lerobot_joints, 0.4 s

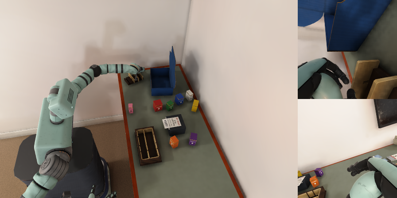R joints -44 50 86 138 138 -60 69, 313 -389 1040, 43 77 -46, 87 -49 0, 81, tips 13 -10 103, 18 89 104, 3 90 105. L joints 66 74 -49 66 60 -78 48, 635 606 813, -20 55 -81, -94 -34 0, 6, tips 15 -26 90, 15 -53 92, 6 -37 62. Torso joints 127. Base. Camera 452 -696 1956, 13 65 -75, 98 -20 0
{"right_j1.pos": -44.3, "right_j2.pos": 49.6, "right_j3.pos": 86.1, "right_j4.pos": 138.2, "right_j5.pos": 137.6, "right_j6.pos": -60.1, "right_j7.pos": 68.6, "right_grip.pos": 100, "right_thumb_x.pos": 12.6, "right_thumb_y.pos": -10.3, "right_thumb_z.pos": 103.3, "right_index_x.pos": 17.8, "right_index_y.pos": 89.0, "right_index_z.pos": 104.3, "right_middle_x.pos": 3.4, "right_middle_y.pos": 89.6, "right_middle_z.pos": 105.3, "left_j1.pos": 65.6, "left_j2.pos": 74.3, "left_j3.pos": -49.1, "left_j4.pos": 65.7, "left_j5.pos": 59.8, "left_j6.pos": -77.7, "left_j7.pos": 47.7, "left_grip.pos": 7, "left_thumb_x.pos": 14.8, "left_thumb_y.pos": -26.4, "left_thumb_z.pos": 90.2, "left_index_x.pos": 14.7, "left_index_y.pos": -52.7, "left_index_z.pos": 91.6, "left_middle_x.pos": 5.6, "left_middle_y.pos": -36.5, "left_middle_z.pos": 61.9, "t1.pos": 126.7, "forward.pos": 0.0, "left.pos": 0.0, "turn_left.pos": 0.0}

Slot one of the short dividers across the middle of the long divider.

{"right_j1.pos": -44.2, "right_j2.pos": 49.6, "right_j3.pos": 86.1, "right_j4.pos": 138.2, "right_j5.pos": 137.5, "right_j6.pos": -60.1, "right_j7.pos": 68.6, "right_grip.pos": 100, "right_thumb_x.pos": 12.6, "right_thumb_y.pos": -10.3, "right_thumb_z.pos": 103.3, "right_index_x.pos": 17.8, "right_index_y.pos": 89.0, "right_index_z.pos": 104.3, "right_middle_x.pos": 3.4, "right_middle_y.pos": 89.6, "right_middle_z.pos": 105.3, "left_j1.pos": 64.6, "left_j2.pos": 74.4, "left_j3.pos": -51.1, "left_j4.pos": 64.0, "left_j5.pos": 58.7, "left_j6.pos": -73.2, "left_j7.pos": 47.3, "left_grip.pos": 7, "left_thumb_x.pos": 14.5, "left_thumb_y.pos": -25.8, "left_thumb_z.pos": 89.9, "left_index_x.pos": 14.5, "left_index_y.pos": -52.6, "left_index_z.pos": 91.9, "left_middle_x.pos": 5.6, "left_middle_y.pos": -36.6, "left_middle_z.pos": 62.1, "t1.pos": 126.7, "forward.pos": -0.1, "left.pos": 0.0, "turn_left.pos": 0.0}
